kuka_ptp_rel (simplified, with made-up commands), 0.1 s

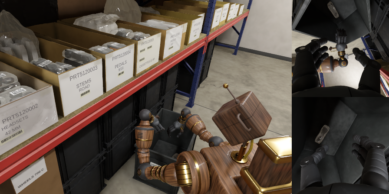R joints 59 -19 39 6 -94 -70, 713 35 427, 2 28 -96, 6 96 28, 63, tips 0 -41 145, 23 39 146, 0 39 146, -23 39 146. L joints 39 23 108 -120 109 37, 612 219 629, 39 -55 -74, 92 23 32, 67, tips 0 43 145, 23 -41 146, 0 -41 146, -23 -41 147. Torso joints 261. Camera -544 639 1598, 83 -22 -52, -22 -97 7

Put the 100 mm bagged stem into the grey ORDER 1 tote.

R: PTP_REL {A1 0.61, A2 0.03, A3 -0.54, A4 0.19, A5 -0.04, A6 0.11}
R: GRIP(62.8)
L: GRIP(66.8)
